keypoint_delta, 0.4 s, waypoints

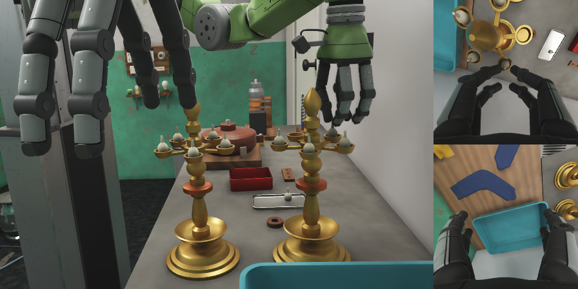R -69 50 288, 0 100 0, 31 0 95, 126, tips 18 -74 147, 18 74 147, -18 74 147, -18 -74 147. L 208 143 659, 0 100 0, -22 0 98, 14, tips 18 15 147, 18 -15 147, -18 -14 147, -18 14 147. Base. Camera 391, -2 27 96, 100 6 0

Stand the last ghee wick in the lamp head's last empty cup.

R500500500 L494467538499500503503499495t500501500i500500500m500500500r500500500 B500500500
